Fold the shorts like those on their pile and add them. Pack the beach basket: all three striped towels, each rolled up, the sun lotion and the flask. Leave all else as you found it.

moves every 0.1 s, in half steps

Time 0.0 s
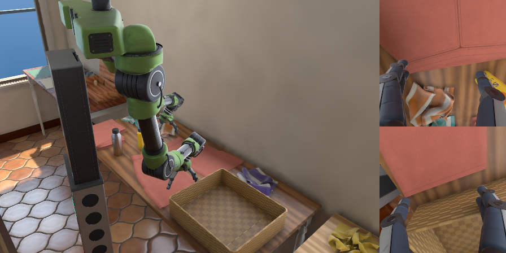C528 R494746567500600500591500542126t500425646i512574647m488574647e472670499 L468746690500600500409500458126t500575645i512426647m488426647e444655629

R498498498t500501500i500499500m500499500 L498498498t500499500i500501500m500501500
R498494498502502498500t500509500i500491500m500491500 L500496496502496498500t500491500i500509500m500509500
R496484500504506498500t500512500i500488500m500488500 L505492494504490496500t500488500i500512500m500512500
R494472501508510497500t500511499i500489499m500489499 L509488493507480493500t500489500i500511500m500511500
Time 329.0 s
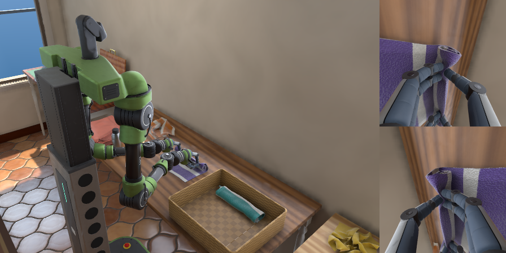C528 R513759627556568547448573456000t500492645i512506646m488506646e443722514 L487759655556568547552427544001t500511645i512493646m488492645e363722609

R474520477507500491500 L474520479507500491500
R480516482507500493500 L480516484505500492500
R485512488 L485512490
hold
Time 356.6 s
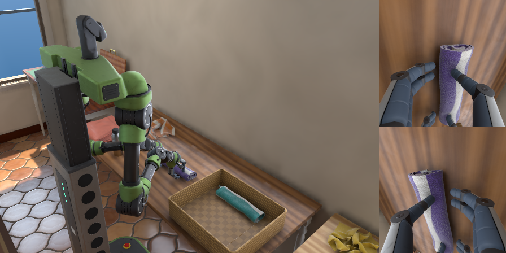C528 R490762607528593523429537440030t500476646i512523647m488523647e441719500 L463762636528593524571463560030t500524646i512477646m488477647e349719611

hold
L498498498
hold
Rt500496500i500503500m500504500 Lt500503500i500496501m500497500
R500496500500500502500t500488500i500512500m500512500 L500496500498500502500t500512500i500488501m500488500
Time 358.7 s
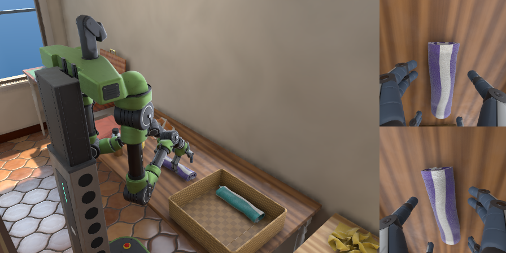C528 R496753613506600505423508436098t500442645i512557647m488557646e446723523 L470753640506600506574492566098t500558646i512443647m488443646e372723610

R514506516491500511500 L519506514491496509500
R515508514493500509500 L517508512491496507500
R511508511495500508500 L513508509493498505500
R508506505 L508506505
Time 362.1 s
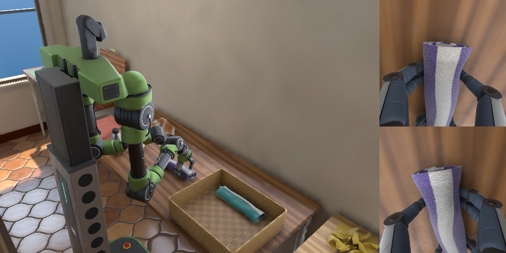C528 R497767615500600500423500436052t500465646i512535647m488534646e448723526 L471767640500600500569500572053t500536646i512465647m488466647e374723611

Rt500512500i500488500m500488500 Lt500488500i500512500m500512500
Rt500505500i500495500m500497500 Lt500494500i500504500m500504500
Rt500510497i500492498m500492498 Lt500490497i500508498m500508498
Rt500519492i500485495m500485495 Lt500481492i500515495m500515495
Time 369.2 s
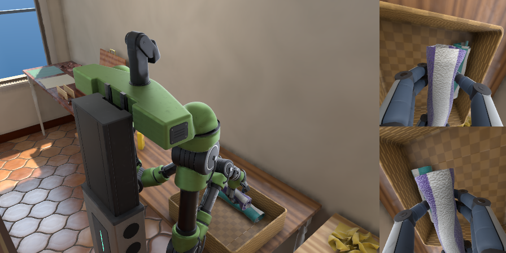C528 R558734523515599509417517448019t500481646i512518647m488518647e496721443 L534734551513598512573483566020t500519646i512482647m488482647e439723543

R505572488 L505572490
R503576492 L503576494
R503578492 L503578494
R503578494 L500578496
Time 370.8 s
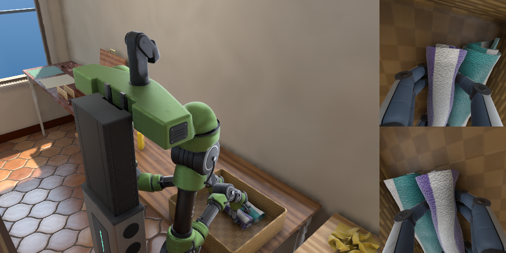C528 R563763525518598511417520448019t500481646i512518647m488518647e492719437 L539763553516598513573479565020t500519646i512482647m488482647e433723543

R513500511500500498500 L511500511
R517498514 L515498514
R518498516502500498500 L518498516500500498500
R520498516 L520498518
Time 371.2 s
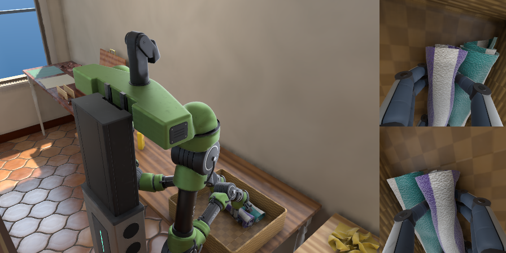C528 R565763527518598511417521448019t500481646i512518647m488518647e493720440 L542764555516598514573479565020t500519646i512482647m488482647e435723543

R518500516502500498500 L520500518502500498500
R518500516 L518500518
R517500514 L515500514
R513500511 L513498511
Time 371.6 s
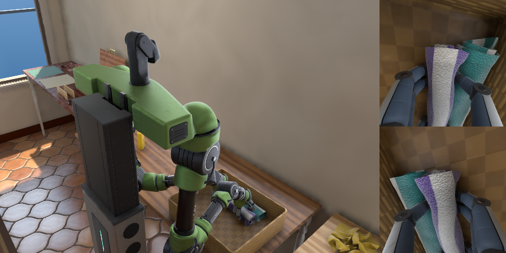C528 R569764529519598512417522448019t500481645i512518647m488518647e495721443 L545764558516598515573478565020t500519646i512482647m488482647e438723543

hold
hold
hold
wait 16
R498500498t500501500m500499500 L496500500t500499500i500501500m500501500
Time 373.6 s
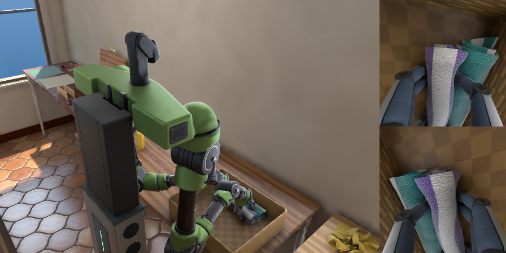C528 R570764530519598512417522448019t500481645i512518647m488518647e495721444 L546764558516598515573478565020t500519646i512482647m488482647e439723543

R496500498498500502500t500493501i500507501m500507501 L496500498498500500500t500507501i500493501m500493501
R496500496t500479501i500520501m500520501 L494500497498500502500t500520501i500480501m500480501
R494498495498500504500t500473500i500526500m500526500 L494500495t500527500i500474500m500475500
Rt500476499i500522499m500522499 L494498495498500504500t500522498i500480499
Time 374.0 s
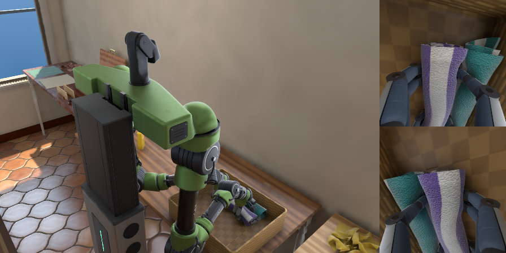C528 R569763530518598511417521448059t500460647i512537647m488536648e496721444 L546763558516598514573479565058t500540647i512465648m488465648e439723543

R494500495498500504500t500482498i500516499m500517499 L492502495496500504500t500515498i500481498m500481498
R494502495498500504500t500488498i500511499m500513499 L492502495496500504500t500510498i500485498m500484498
R493502493498500504500i500509499m500510498 L492502495i500487498m500486498
R491500493498500504500m500508499 L493502493498500504500
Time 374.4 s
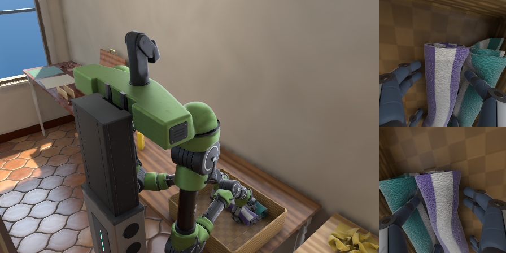C528 R569763529516598510417518448084t500447645i512548646m488548646e496721445 L545763558514598512573482566084t500551645i512451646m488451646e439723543

R491500493t500499499 L491502493
R491500493498500504500t500501500m500501500 L491500493498500504500t500501500i500498500
R493498493t500502500i500501500m500498500 L491498493t500499500i500500501m500499500
R493498493498500504500t500503501i500499500m500497500 L493498493498500502500t500498500i500502501m500500501
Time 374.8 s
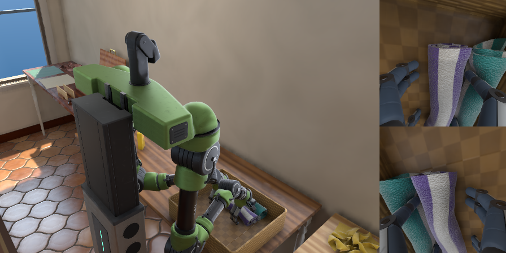C528 R567764528514599508416516447088t500447644i512552646m488552646e496721445 L544764557512599511573484566089t500552645i512446645m488446645e439723543

R492496495t500504501i500497501m500496501 L493498493498500502500t500496501i500506501m500504501
R490498495498500504500t500504501i500496501 L492498495496500504500i500506501m500506501
R490498495498500504500m500497501 L490498495
R491498493498500504500i500498500 L490496495496500504500
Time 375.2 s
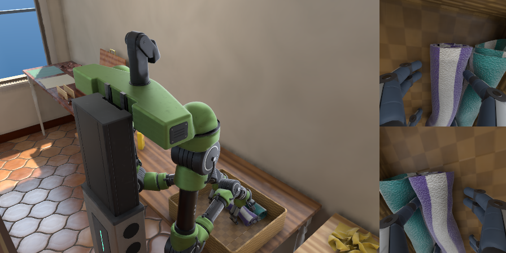C528 R566763527511599507416513447079t500451645i512548647m488547647e495721444 L543763556510599509574487566080t500549645i512452646m488451646e439723543

R493496493498500504500m500499500 L491496493m500502500
R493496493498500504500i500499500 L493496493498500504500
R493496493 L493498493
L494498495
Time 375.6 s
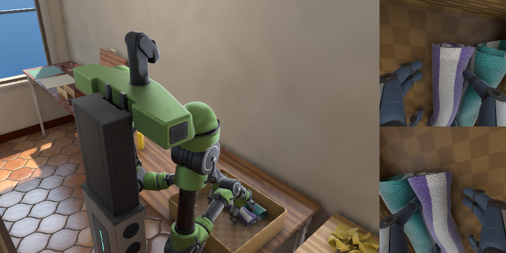C528 R565763526510599506416511447078t500451645i512547647m488547647e495721444 L542763555509599507574489566079t500549646i512453647m488453646e439723543

hold
hold
hold
R498488500 L498488500
R498474500 L498474500
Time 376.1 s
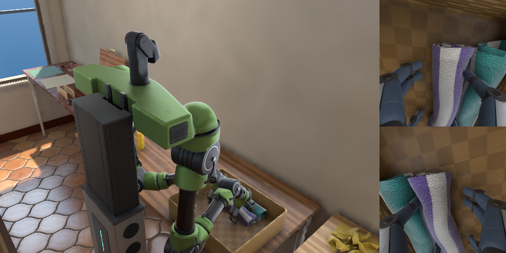C528 R565762526509599506416511447078t500451645i512547647m488547647e495721444 L541762554508599507574489566079t500549646i512453647m488453646e439723543

R496456500 L498456498
R496442498 L498442498
R496432498 L498432498
R496430498500502500500 L496428500500498500500
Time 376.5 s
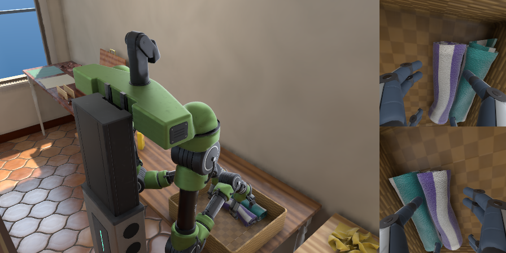C528 R565753526509599506416511447078t500452645i512547647m488547647e496721445 L541753554508599507574489566079t500548646i512453647m488453646e440723543

R496430500 L496428500
R496430500500502498500 L494430501500496498500
R494428499500502498500 L492430503502496498500
R494428499500504496500 L489428505
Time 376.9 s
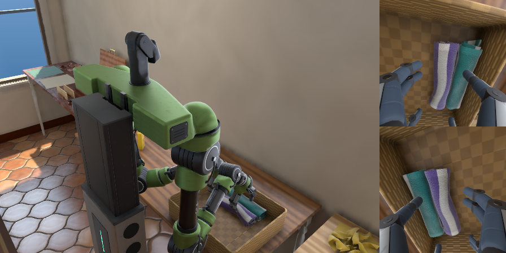C528 R564742526510599506415512448078t500452645i512547647m488547647e498722448 L540742555509599508573488568079t500548646i512453647m488453646e443723543

R492428501 L487428507502498498500
R492430503502504498500 L485432506502498498500
R492442501 L487442509502498498500
R494454501502502498500 L489454507
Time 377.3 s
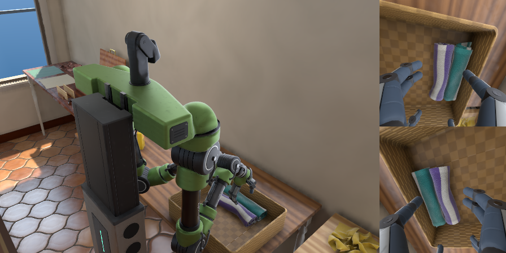C528 R563731526512599507414513450078t500452645i512547647m488547647e501723452 L539731556510599509572486568079t500548646i512453647m488453646e446722543

R494472499 L492470503
R496484500
L496494500
hold
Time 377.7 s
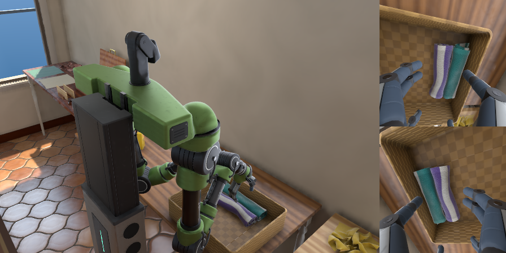C528 R563728526512599507414514450078t500452645i512547647m488547647e502723453 L538729556510599509572486568079t500548646i512453647m488453646e447722543

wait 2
R498492500e502492502 L498492500e500492500
R498480500e502480502 L498480500e500480500
R498462500e502464502 L498462498e500464500
R498446500e504452504 L498446498e504452500
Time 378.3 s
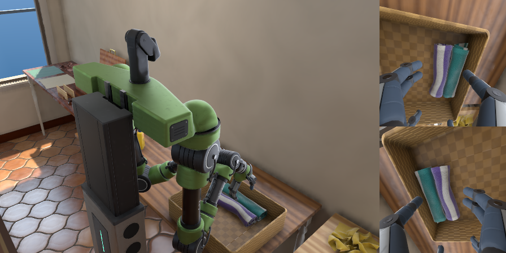C528 R563726527512599507414514450078t500452645i512547647m488547647e502720453 L538726556510599509572486568079t500548646i512453647m488453646e447720543

R498434498e505446509 L498434498e508446499
R498436498e505446507 L498436500e506444501
R498440498e504446504 L498440500e504446500
R498446500e502446502 L498444500500498500500e500446500
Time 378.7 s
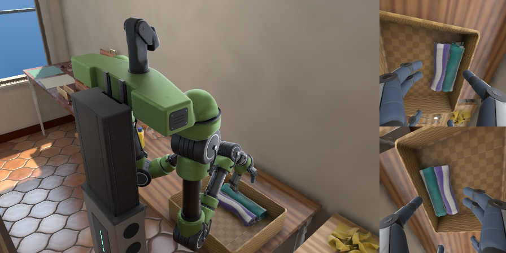C528 R563716526512599507414514450078t500452645i512547647m488547647e502712454 L538716556510599509572486568079t500548646i512453647m488453646e448711542

R498446500e502446502 L498446500e500446500
R498446500e500446500 L498446500e500446500
R498446500e500446500 L498446500e500446500
R498446498e500446500 L498446500e498446500
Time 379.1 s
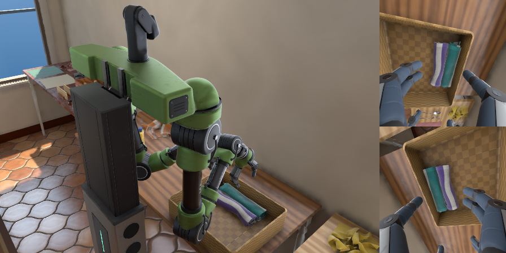C528 R563708527512599507414514450078t500452645i512547647m488547647e503703454 L538708556510599509571486569079t500548646i512453647m488453646e448702542

R498446498e500446500 L498446500e498446500
R498448498e500446500 L498448498e498446500
R496454500e498446496 L498454498e494446499
R496468500e497454494 L498468498e492456501
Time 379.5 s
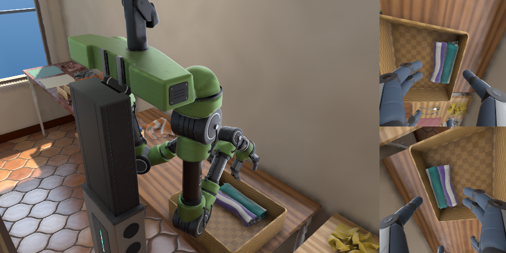C528 R563699526512599507414514450078t500452645i512547647m488547647e502694454 L538699556510599509571486569079t500548646i512453647m488453646e448693542

L498482500
hold
hold
hold
